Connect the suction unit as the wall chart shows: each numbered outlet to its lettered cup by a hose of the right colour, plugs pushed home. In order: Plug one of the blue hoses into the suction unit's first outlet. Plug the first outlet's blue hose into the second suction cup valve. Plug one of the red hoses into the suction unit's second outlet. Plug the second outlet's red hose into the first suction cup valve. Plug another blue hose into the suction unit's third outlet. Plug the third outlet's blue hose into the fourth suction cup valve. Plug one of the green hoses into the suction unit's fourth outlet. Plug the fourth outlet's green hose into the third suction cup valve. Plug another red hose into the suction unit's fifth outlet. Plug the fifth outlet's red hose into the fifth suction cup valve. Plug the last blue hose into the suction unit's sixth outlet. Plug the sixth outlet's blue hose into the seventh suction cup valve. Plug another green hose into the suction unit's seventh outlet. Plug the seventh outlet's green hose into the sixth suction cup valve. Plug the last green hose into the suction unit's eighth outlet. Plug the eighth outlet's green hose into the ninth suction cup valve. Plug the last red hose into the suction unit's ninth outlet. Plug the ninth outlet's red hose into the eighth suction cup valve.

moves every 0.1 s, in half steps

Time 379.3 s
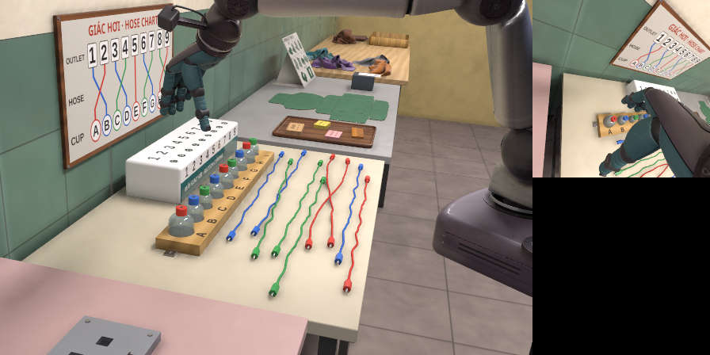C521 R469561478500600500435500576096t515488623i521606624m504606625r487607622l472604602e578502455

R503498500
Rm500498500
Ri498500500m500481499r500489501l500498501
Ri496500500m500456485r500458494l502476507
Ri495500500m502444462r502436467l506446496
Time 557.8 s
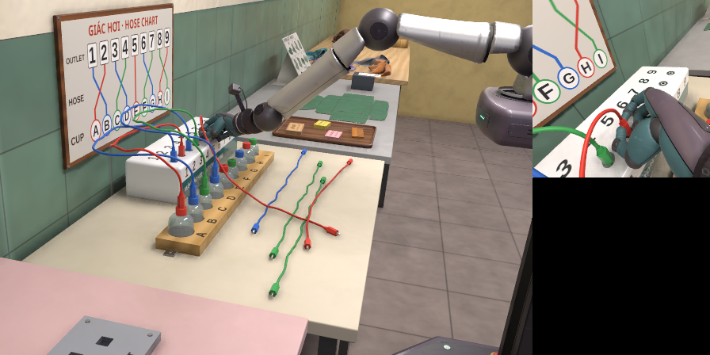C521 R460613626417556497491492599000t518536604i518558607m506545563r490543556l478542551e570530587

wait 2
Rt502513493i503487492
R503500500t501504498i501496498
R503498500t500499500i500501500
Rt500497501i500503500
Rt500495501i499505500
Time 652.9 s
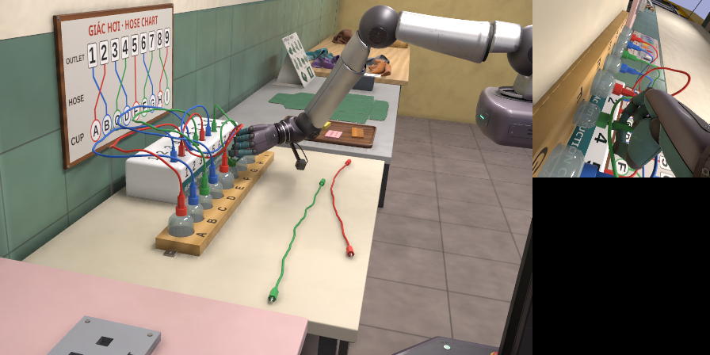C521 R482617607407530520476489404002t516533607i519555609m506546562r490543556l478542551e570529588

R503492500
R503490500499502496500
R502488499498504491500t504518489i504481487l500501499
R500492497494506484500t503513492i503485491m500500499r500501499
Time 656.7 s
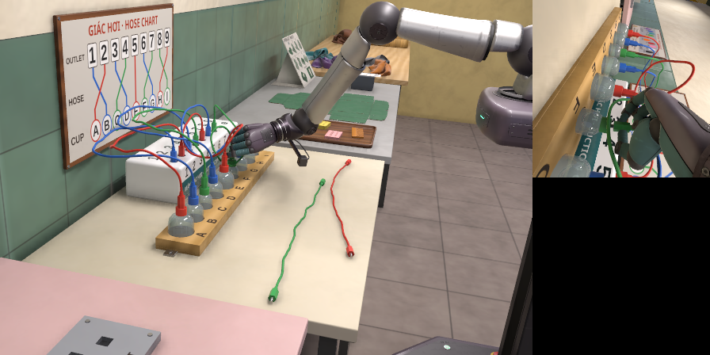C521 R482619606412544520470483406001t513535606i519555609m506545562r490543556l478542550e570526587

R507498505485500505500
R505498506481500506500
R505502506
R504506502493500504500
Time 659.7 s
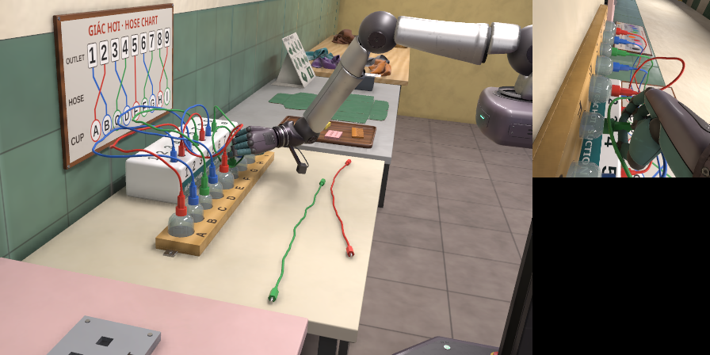C521 R482620606409540514472469409000t512535607i519555608m506545564r490543557l478542551e571532592

Rt504492499i498512499m500500508r500498508l501497507
R504490499t505490500i499513500m500500506r500498507
R509476498i499509501r500499504l501499503
R529464494499508496500t501498500i500502500m500500502
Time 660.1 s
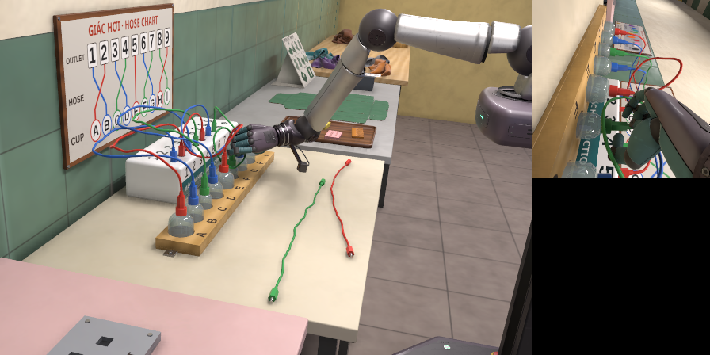C521 R483618606409540514472469409017t518525606i517570608m506544573r490540566l479539559e571531592

R558458487500520487500t500501500
R594466477499532480500i500498500
R623480468501540473500
R636492465501546470500
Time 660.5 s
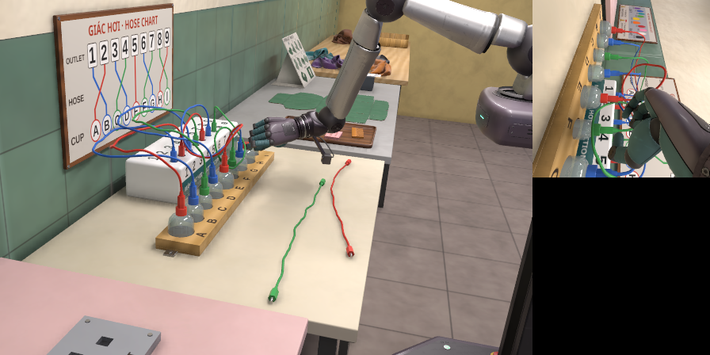C521 R499613603419550531452473417015t518526606i517568608m506544574r490540566l479539560e572513586

R638498464501548470500
R626498469499550472500
R613500475499550472500
R596502486498552473500
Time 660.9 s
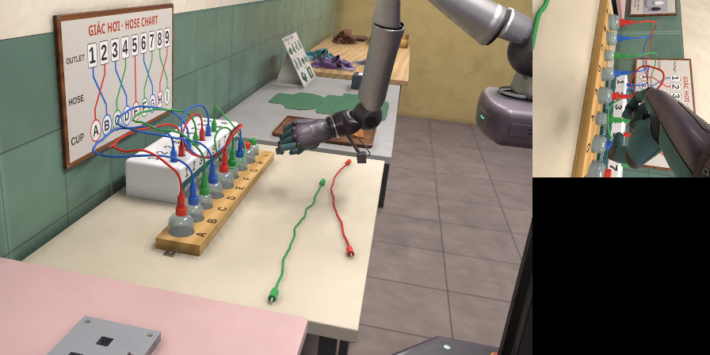C521 R521614598441562551426483435015t518526606i517568608m506544574r490540566l479539560e576499577

R581504496496552474500
R566504509496554477500
R555498521497554479500
R547494531498556483500
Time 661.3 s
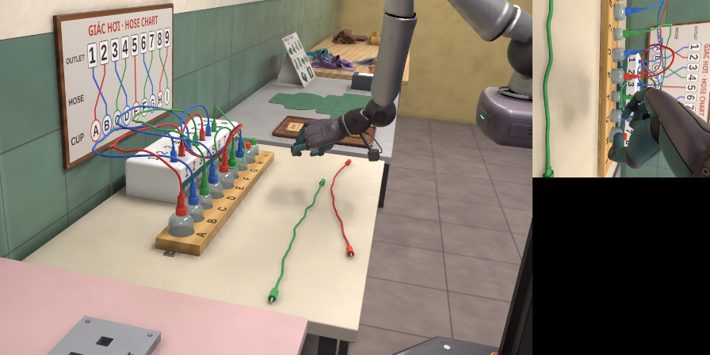C521 R533614600465570563409492458015t518526606i517568608m506544574r490540566l479539560e579492569

R541490539500556487500
R542492546502558493500
R540492553505558496500
R541496554506556498500
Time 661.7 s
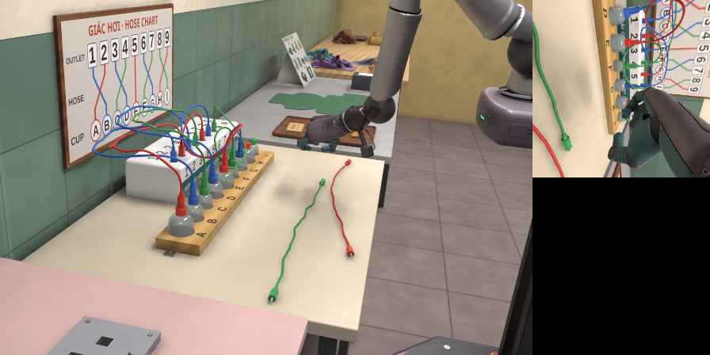C521 R541613608492571570400498491015t518526606i517568608m506544574r490540566l479539560e580489561

R540502553507554499500
R535520544506546500500
R526542533504538499500
R517554520503526497500
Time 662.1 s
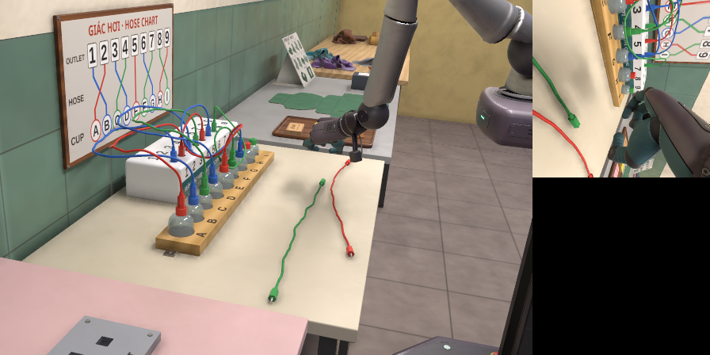C521 R548617616515568572402499521015t518526606i517568608m506544574r490540566l479539560e578493557

R508552509500516497500
R503538503500508497500
hold
R501506502500502500500
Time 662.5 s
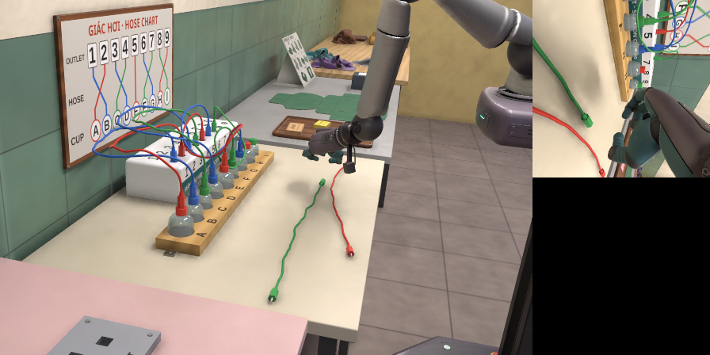C521 R549623616520568571404500526015t518526606i517568608m506544574r490540566l479539560e575500556

hold
hold
R503506503
R501544504498498501500
R501582507
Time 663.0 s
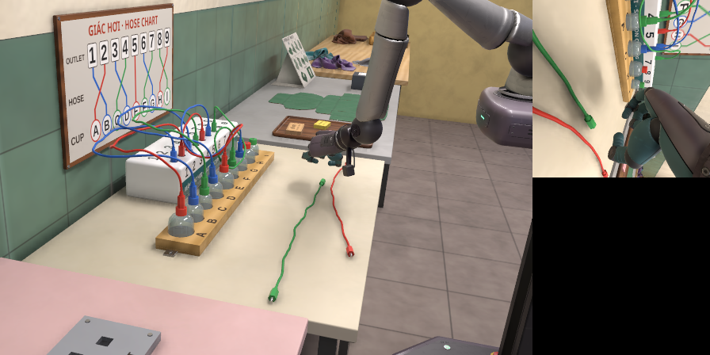C521 R549627617519568571404500526015t518526606i517568608m506544574r490540566l479539560e574502556

R501592507
R501574504500498500500
R503550503
R504536502
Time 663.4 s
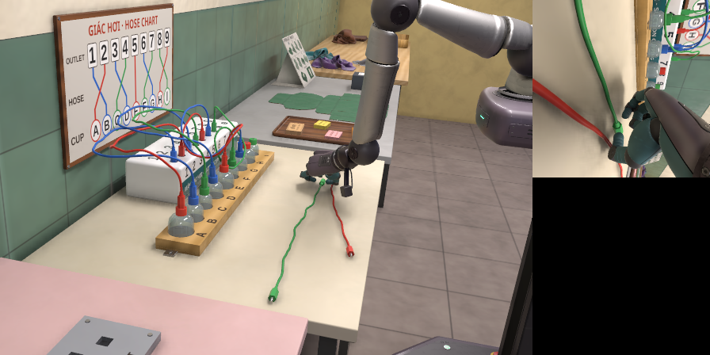C521 R549639617519568571403500526015t518526606i517568608m506544574r490540566l479539560e570516557

R501522502
R503514500
R503512500t501504501i501496501
hold
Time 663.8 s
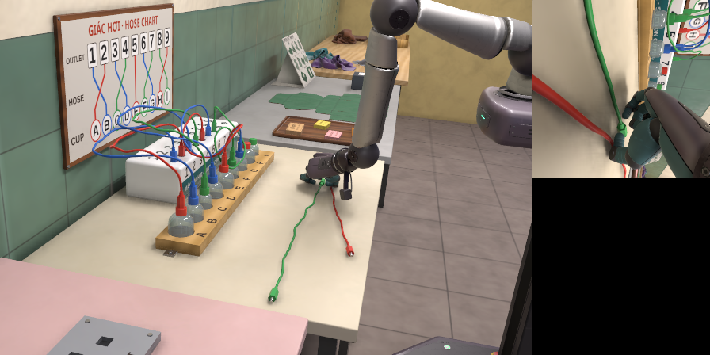C521 R548641618518568571403499526014t516527606i517567607m506544574r490540566l479539560e569518558

hold
Rt502503500i501495501
Rt502503500
Rt502503500
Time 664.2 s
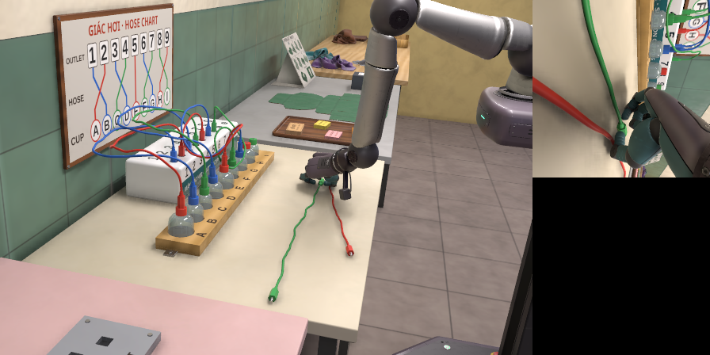C521 R548641618518568571403499525010t516529607i518565608m506544574r490540566l479539560e569518558

R507512499t502498500i501495500
hold
hold
Rt502503499i501497499r500500499
Rt502511496i502491496m500500498r500500497l500501498
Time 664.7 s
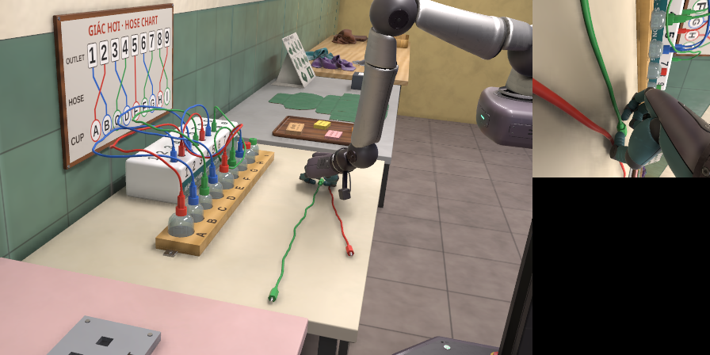C521 R547641618518568571403499525011t516528606i518563607m506544574r490540566l479539560e569518558

Rt503518492i503485492m500500497l501500497
Rt503518492i503484492m500500497r500500497
Rm500500497r500500497l501500497
Ri502486494m500500497r500500497
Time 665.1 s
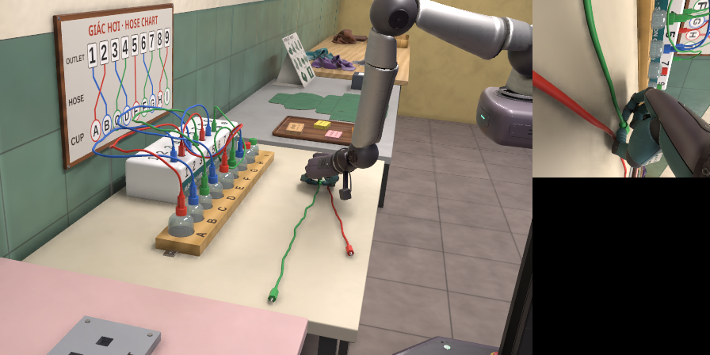C521 R548641618518568571403499526003t516534605i519560605m507544571r490540563l479539557e569518558

Rt503515492i501485494m500500497r500500497l500500498
R506512495t503516491m500500497r500500497l500500498
R509506492i499485493m500500497l500500498
R508490493t503517490m500500497r500501497l500501498
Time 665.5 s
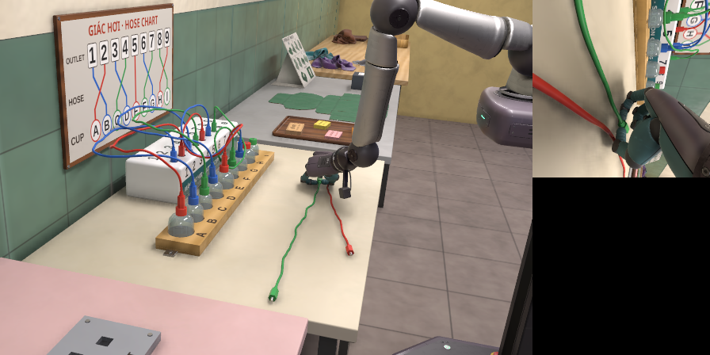C521 R548640618517568571403497526001t517535605i523559606m507544567r490540560l479539554e569518558

R507470496i500483491m500500497
R504448502t503517490i504484491m500500497r500501498l500501499
R504458502t502513493i503488494r500501498l500501498
Rt501509495i501491496m500501498
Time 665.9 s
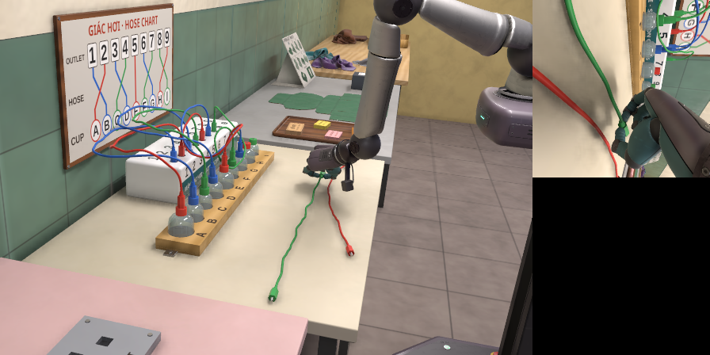C521 R549635617518568571403500525002t517535607i519559607m507544563r490541557l478540552e571511557

Ri501491496r500501499l500501499
R501498502r499502499l500501500
hold
R501496502498500501500
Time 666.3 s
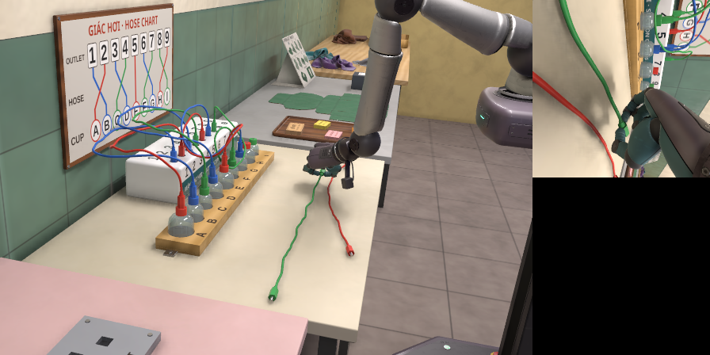C521 R548634617519568571403500525003t517534607i518559608m507545562r490543556l478542551e571511557

R500480503495504507500t502510494i502491495m500500501
R498462504489506512500
R495448507486510517500
R494440508484510519500
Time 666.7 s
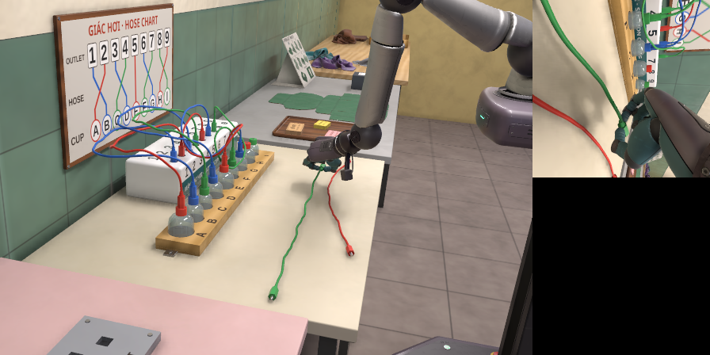C521 R548630618517572568404497528003t518534607i519558607m507545563r490543556l478542551e573505559

R492422509480514525500
R489402512473518533500
R486388515471520540500e562388560
R486384517470520542500
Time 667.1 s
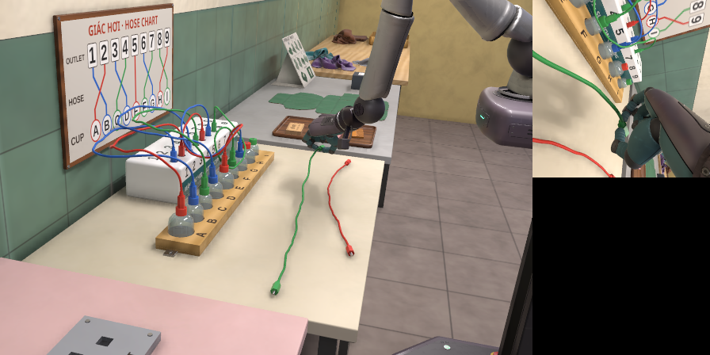C521 R545614619508583555409483539003t518534607i519558607m507545563r490543556l478542551e580488567

R483388520470520542500
R477396522470520542500t501511494i502490495
R468408527467520541500t500510494i501491495
R461418534467520541500t500510495
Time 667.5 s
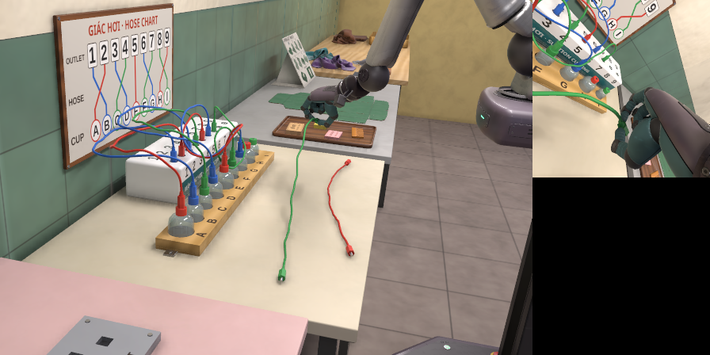C521 R540596622491592538421470554003t517534606i520558607m507545563r490543556l478542551e593473576

R451430542467520541500
R444440548469520540500
R432454556467520541500
R423466564466520540500
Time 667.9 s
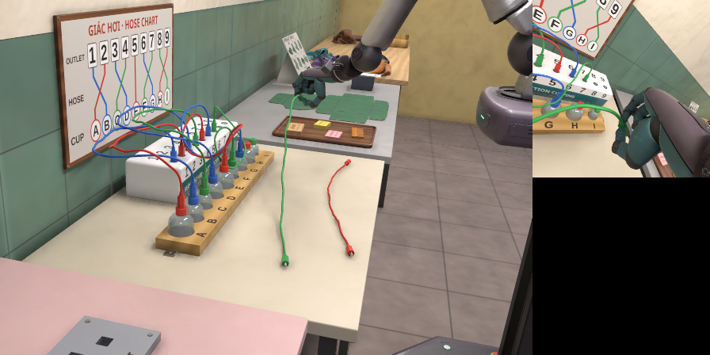C521 R530585629472593522437465569003t517534607i518558607m507545563r490543556l478542551e600469585

R414480571466522540500
R408490577464522538500t502513493i502489494
R403500578464522538500t502515492i503487493
R403508578464522538500t502517490i503485491
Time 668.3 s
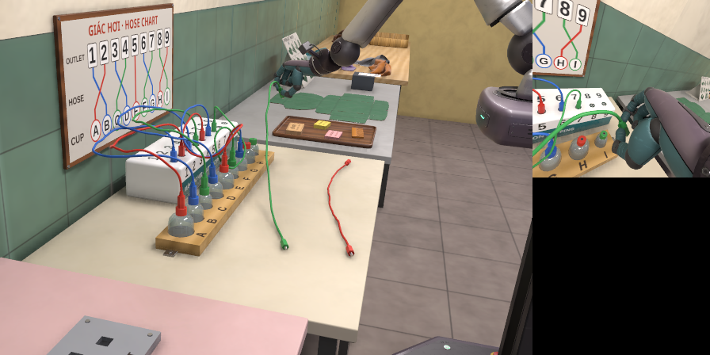C521 R513583641453588508454468583003t516534607i518558608m507545563r490543556l478542551e599475598

R405518576463522537500t503519489i504483489
R408528577463522537500t503521487i504482487
R411544574465522536500i504481487
R414556569466522537500t504521486
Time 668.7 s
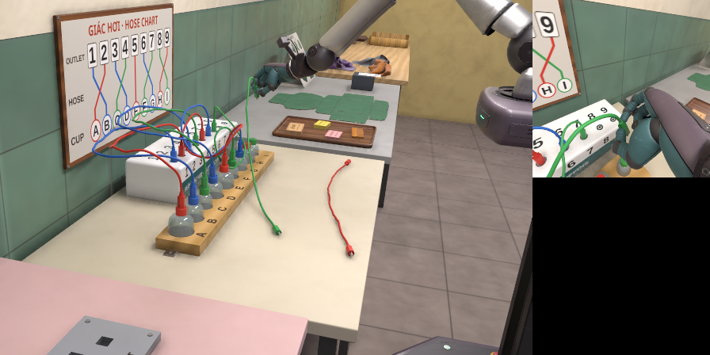C521 R495587654435576497472480594003t516534607i519558608m507545563r490543556l478542551e594490611

R413570559467522536500
R417576548472520532500
R424578528478516524500
R435570511486510517500
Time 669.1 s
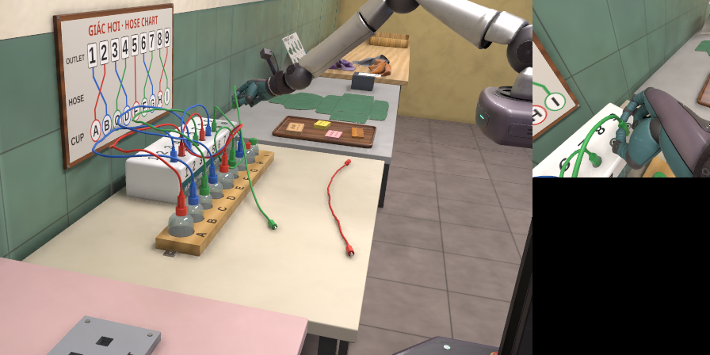C521 R480599663422562493486494599003t516534607i518558608m507545563r490543556l478542551e588512620

R451556498491506511500
R466542495
R482524494500502503500
Rt503518490i503484490m500500499
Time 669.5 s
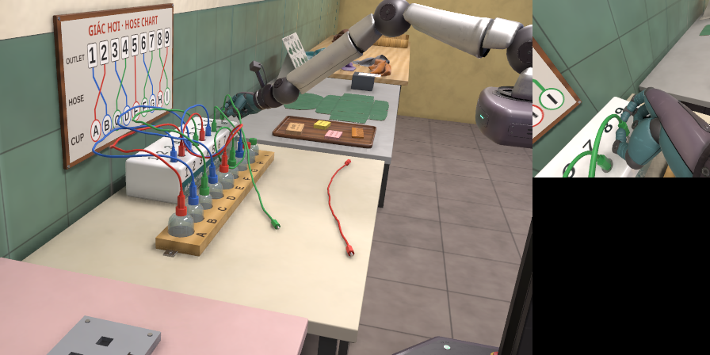C521 R472607664418557493489497599003t516534607i518558608m507545563r490543556l478542551e584525618

Rt502513493i502488493r500501499l500501499
Rt502510495i502491495
hold
Rl501499501
